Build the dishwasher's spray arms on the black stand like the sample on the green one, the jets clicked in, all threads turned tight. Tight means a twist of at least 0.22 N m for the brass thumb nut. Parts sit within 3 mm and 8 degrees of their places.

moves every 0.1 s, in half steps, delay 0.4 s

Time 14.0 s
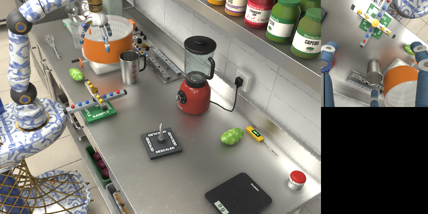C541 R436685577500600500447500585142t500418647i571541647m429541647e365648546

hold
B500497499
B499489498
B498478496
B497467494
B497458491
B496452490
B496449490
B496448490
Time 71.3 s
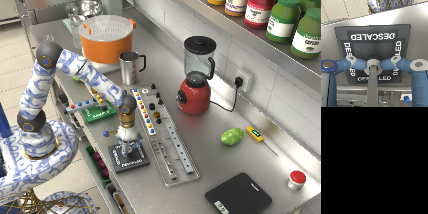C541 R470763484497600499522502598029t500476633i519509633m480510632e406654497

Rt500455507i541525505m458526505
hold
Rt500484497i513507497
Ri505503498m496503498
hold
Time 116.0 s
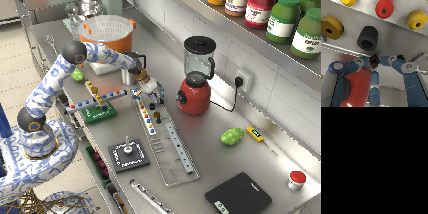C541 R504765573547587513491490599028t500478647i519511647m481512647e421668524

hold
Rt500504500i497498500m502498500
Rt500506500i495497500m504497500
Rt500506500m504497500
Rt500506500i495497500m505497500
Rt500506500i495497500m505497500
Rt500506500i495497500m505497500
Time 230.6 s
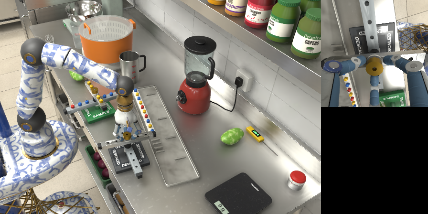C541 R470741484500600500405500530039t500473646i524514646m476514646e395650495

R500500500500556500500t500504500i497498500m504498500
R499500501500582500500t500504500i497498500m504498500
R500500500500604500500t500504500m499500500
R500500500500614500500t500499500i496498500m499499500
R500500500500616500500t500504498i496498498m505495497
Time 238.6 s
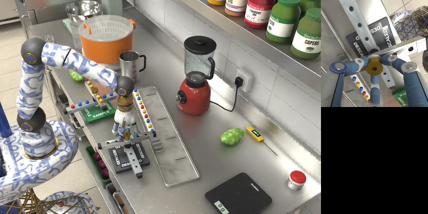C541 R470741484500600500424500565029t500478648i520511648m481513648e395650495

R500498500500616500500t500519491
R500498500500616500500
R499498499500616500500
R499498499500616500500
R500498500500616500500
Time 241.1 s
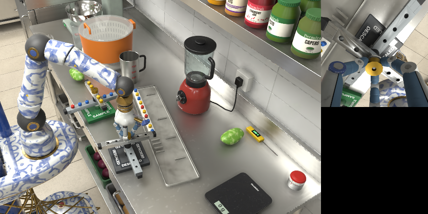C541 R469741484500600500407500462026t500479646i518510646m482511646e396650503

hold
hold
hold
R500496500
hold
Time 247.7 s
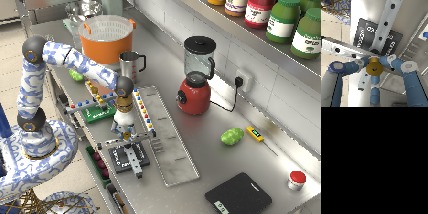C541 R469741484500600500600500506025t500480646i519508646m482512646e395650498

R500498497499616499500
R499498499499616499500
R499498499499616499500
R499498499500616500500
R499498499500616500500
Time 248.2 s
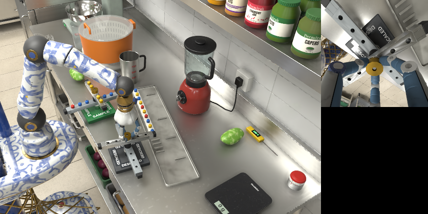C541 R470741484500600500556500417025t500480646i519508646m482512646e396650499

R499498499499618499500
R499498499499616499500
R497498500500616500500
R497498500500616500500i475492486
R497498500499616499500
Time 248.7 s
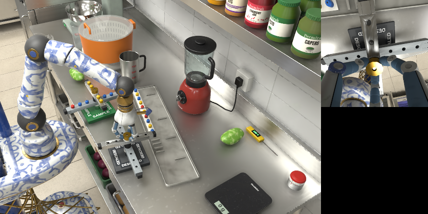C541 R470741484500600500456500410025t500480646i519508646m482512646e396650501

R499498501499608499500
R499498501500570500500
R499498501500528500500
hold
hold
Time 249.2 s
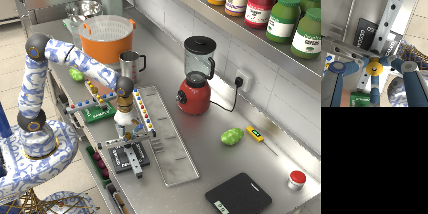C541 R470741484500600500400500492025t500479646i519509646m482512646e396650503

R499498501500494500500t500513494i482493491m517489491
R499498501500484500500t500505498i493498497m506496497
R499498501499464501500t500499500i501500500m500501500
R499498501500444503500t500499500i501501500m499501500
R500498500501418501500t500499500i502501500m499501500
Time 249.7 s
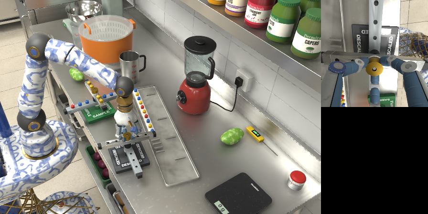C541 R470742483500600500401500513025t500480646i519509646m482512646e396650504

R500500500501396501500t500498500m499501500
R499500501500384500500t500497500i503502500m497502500
R500500500500384500500t500497499
R500498500500384500500t500499500
R500500500501384501500t500499500i502501500
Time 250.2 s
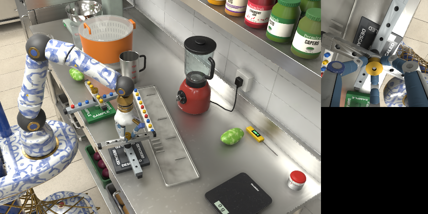C541 R470741484500600500406500465031t500476646i521510646m479513646e397650503

R500500500501384501500i501501500
R500500500501384501500t500499500i501502500m499500500
R500500500500384500500
R500500500500384500500t500499500
R500498500500384500500
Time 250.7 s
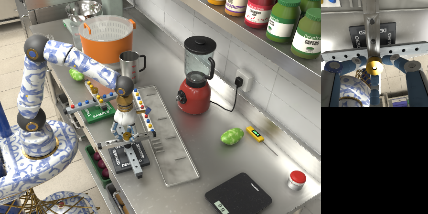C541 R469741484500600500483500401037t500474646i524512646m477514646e396650501

R500498500501386501500
R500500500501384501500
R501500499501384501500
R500500500500384500500
R500500500500384500500
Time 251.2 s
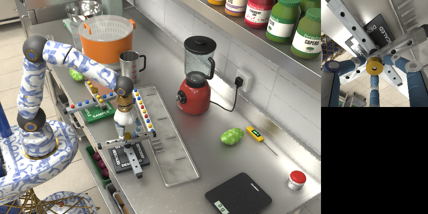C541 R470741484501600500576499435039t500472646i524514646m476514646e395650499

R500500500500384500500
R500500500500384500500
R500500500500384500500
R499500499499386501500
R500500500499384501500
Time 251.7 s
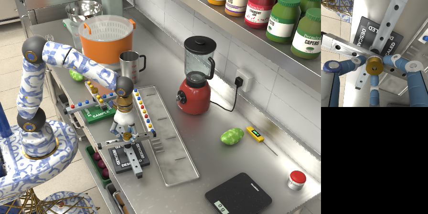C541 R470741484500600500594499533039t500472646i524514646m476514646e395650498

R500500500501384501500
R500498500501384501500
R500500500500384500500
R500500500500384500500
R500500500500384500500
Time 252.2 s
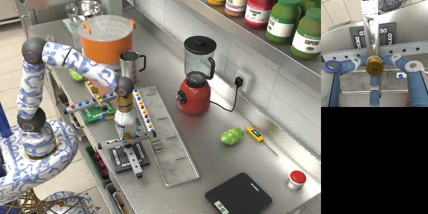C541 R470741484500600500519500598039t500472646i524514646m476514646e395650496

R500500500500384500500
R500500500500392500500
R500498500500432500500
R500498500500474500500
hold
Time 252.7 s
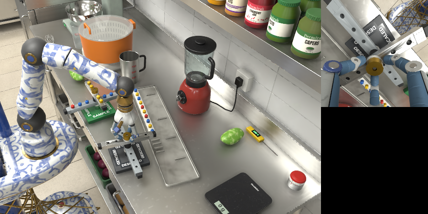C541 R470741484500600500425500566039t500472646i524514646m476514646e395650495

hold
hold
hold
R500502500
hold
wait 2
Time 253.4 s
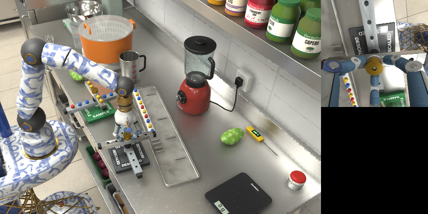C541 R470741484500600500405500531039t500472646i524514646m476514646e395650495

R500500500500504500500t500504500i496498500m504497500
R500500500500514500500
R500500500500534500500t500504500i496498500
R500498500500554500500t500504500i496498500m504498500
R500498500500580500500t500499500i496498500m504498500
R500500500500598500500i496498500m501500500
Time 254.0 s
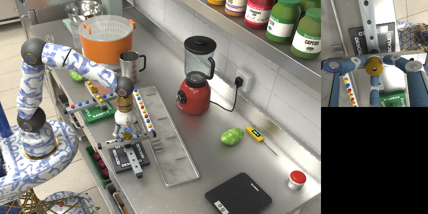C541 R470741484500600500405500532038t500473646i524514646m476514646e395650495

R500500500500608500500t500504499i494497498m505496498
R500500500500610500500t500512495i485493492m514491492
R501500501499610499500t500519492i477488486m523486486
R500500500499610499500t500518491i476488485m524485485
R500500500500612500500t500517492i476489486m523485486
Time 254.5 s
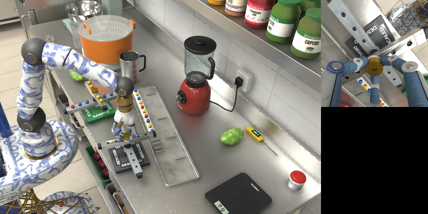C541 R469741484500600500437500577030t500476646i520510647m481512647e395650495

R501498499500612500500
R501498499500610500500i476490486m522485486
R501498499500606500500
R501498499500590500500
R501498499499572499500
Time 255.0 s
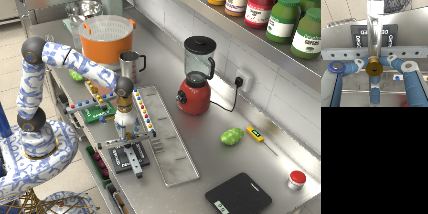C541 R469742484500600500530500595026t500479645i519508646m482512646e395650497

R501498499499562499500i476491487
R500498497500560500500
R500498497500558500500
R500498497500558500500
R499498499499560499500
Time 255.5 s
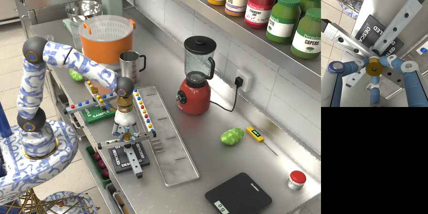C541 R470742484500600500592500540026t500479645i519508646m482512646e396650498

R499498499499560499500i475492487m522484486
R499498499500560500500
R500498497500558500500
R500498497500558500500
R499498499499560499500
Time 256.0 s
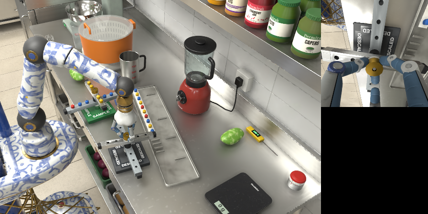C541 R470742484500600500599500488026t500479645i519508646m482512646e396650498

R499498499499560499500
R499498499500560500500
R499498499500560500500i474493486m521483486
R500500500500498500500
Ri473495487
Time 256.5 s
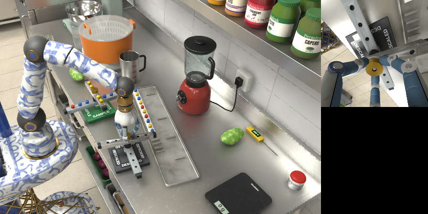C541 R470742484500600500579500439026t500479645i519508646m482512646e396650499

hold
Ri476492487m523485486
hold
Rt500515493i479491489m521487488
Rt500507497i490496496m510494496
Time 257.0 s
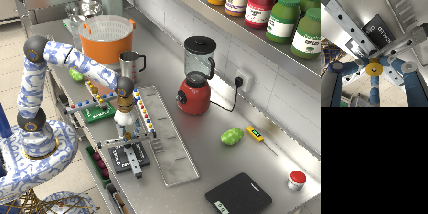C541 R470742484500600500565500424026t500480645i518510646m481511646e396650499

Rt500499500i500501500m500500501
Rt500499500i501501500m499500500
Rt500498500i501501500m499500500
R499500499t500498499i501501499m498501499
Rt500496500i502502500m497502500
Rt500494501i506504500m495503500
Ri506505500m496502500
Ri504503500
hold
R500482500t500499500
R501460501
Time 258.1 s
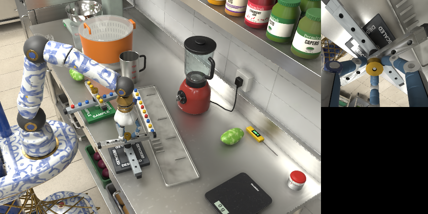C541 R470742484500600500565500424036t500474646i522512646m477514647e396650499

R514448522500490500500
R535454552500478500500
R554486578500466500500
R562524590500460500500
R563554591501460501500
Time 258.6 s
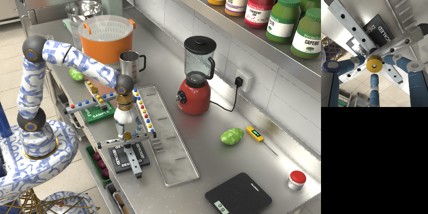C541 R470738484500600500565500424043t500471646i526515646m475515646e395650499

R562570587500462500500
R553582574501466499500
R539588559501474499500
R530582543501480499500
R525572534501484499500
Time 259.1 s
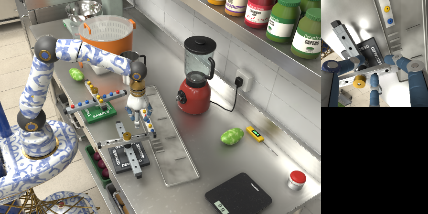C541 R483737502499600500584500446043t500470646i526515646m475515646e405654505

R518556527501488499500
R512540519501492499500
R507522510
R503508503500498497500
hold
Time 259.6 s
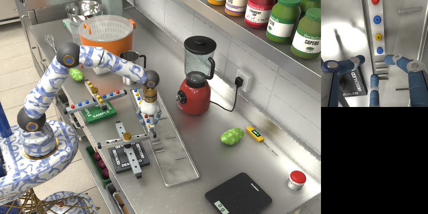C541 R494758516499600500594501466043t500470646i526515646m475515646e420663511

R500500500500500500500
hold
Rm501500500
R500508500t500504500i497498500m504498500
R500520500
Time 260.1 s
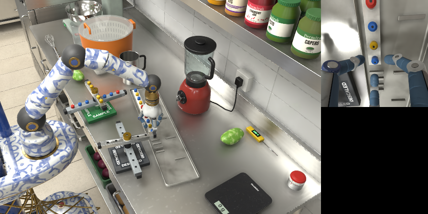C541 R496764519500600500595500470043t500470646i526515646m474515646e423666513

R500524500t500504500i497498500m504497500
R500518500t500504500i497498500m504497500
R500510500t500504500i497498500m504497500
Rt500504500i497498500m504498500
Rt500504500i496498500m504498500
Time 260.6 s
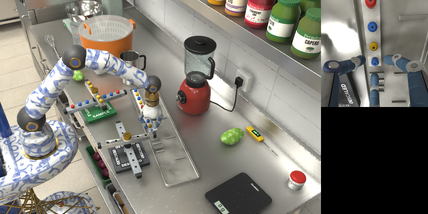C541 R496766519500600500595500470038t500473646i524514646m477514647e424666513

Rt500504500m504498500
Rt500504500i496498500m504498500
Rt500504500i496498500m504497500
Rt500504500m504497500
Rt500504500i496498500m504497500
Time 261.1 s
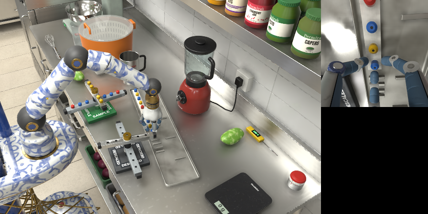C541 R496768519500600500595500470027t500479646i520511646m482510647e425667513

Rt500504500i496498500m505498500
Rt500502500m500500499
Ri499499500m503499499
Rt500505498i494497497m508495496
R500494500t500508496i491495495m512493494
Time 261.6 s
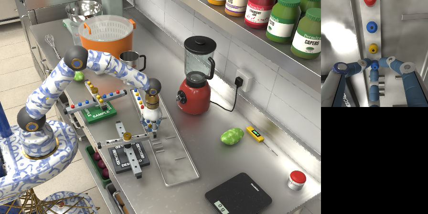C541 R496768519500600500595500470016t500485646i515509646m487507647e425667513

R500486500
R500468500i491495495m510494494
R499452499500498500500
R485444486500484500500
R468444470500464500500
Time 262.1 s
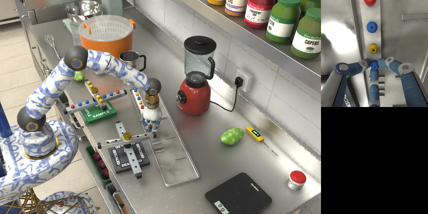C541 R496768519500600500595500470012t500486647i514508646m489506647e425667513

R450446456500446500500
R442448450500436500500t500508496i490494495m511494494
R439450447500430503500t500509495i488493493m513493492
R438450446500430503500t500510495m514492492
R437450444500430503500
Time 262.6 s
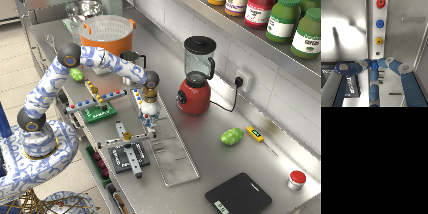C541 R492757517500600500598500482012t500486646i514508646m489506647e418662510

R437450444499430501500m513492492
R442462450499436501500
R450480456500444503500
R468514470500462503500
R485548486
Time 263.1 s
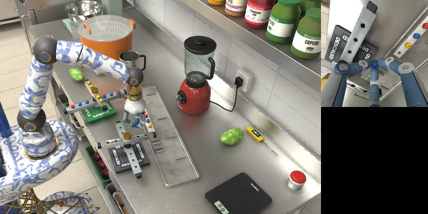C541 R476744503500600500591499541011t500487646i513508646m489506646e401652501

R496558498t500509496m512493493
R501546501t500507497i491495496m510494495
R500526500
Ri492495496m509495495
hold
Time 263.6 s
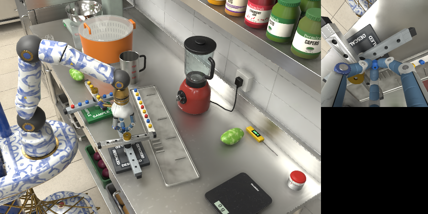C541 R465743494500600500567500574011t500487646i513508646m489506646e392649498

hold
Ri490495495m510494495
R501502499t500514492i482490489m518490488
R503506497t500522487i474485481m527484480
R503510497t500522486i473484479m528484478
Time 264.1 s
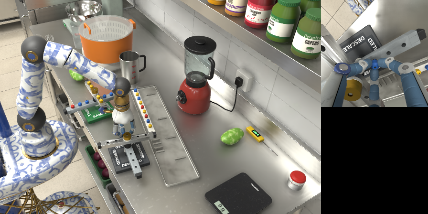C541 R465750494500600500568500574012t500486646i514508646m489506647e394649498

R501512499
R500510500i473485480
R500510500t500521487
R500510500
R500512500
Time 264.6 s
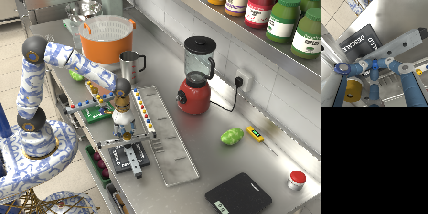C541 R466751494500600500568500574010t500487646i513507646m490506646e395650498

R499510501
R499510501i473484479m528484478
R500514500t500524484i470482475m531482473
R500518500t500527482i467480471m534480469
R500522500t500529480i465479469m536480466
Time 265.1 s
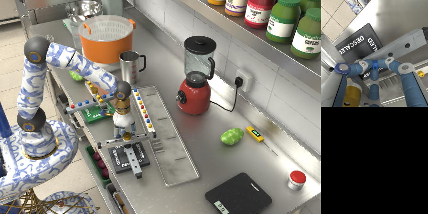C541 R466754494500600500568500574010t500488645i513508645m490506646e397650498

R500524500i465480469m536480466
R500528500
R500500500
hold
hold
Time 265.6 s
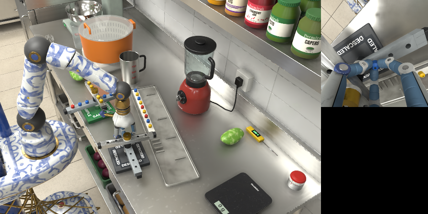C541 R466754494500600500568500574009t500488645i513507645m490505645e397650498

R500502500
hold
hold
R500500500
hold
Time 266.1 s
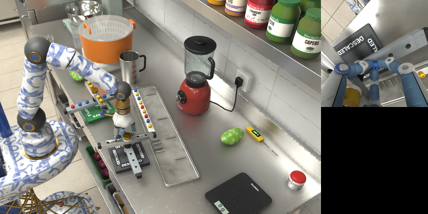C541 R466754494500600500568500574009t500488645i513508645m490505645e397650498

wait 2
Rt500520488i475485482m526485480
Rt500505498i493496497m507496497
Rt500499500i501500500m499500500
Rt500499500i501501500m499501500
Rt500499499i501501499m499501499
Rt500498499i501501499m499501499
Rt500493500i506503500m492505500
Rt500490501i507504501m490506501
Rt500489501i505503501
Rt500491501i502501501m493505501
R500494497t500493501i501501501m495503501
R500474497t500497501i501500501m499501500
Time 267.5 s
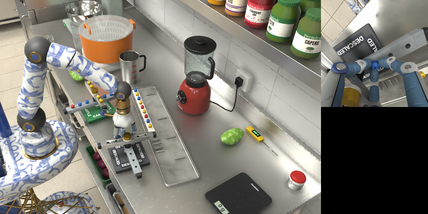C541 R466754494500600500568500574017t500484645i516510645m487507645e397650498

R500450497t500508498i491495496m511493496
R499422499t500519493i480488489m523486489
R505420509500496500500t500527487i471483480m531481480
R522454539500488500500t500496502i507504503m493504503
R540500569500480500500i515510508
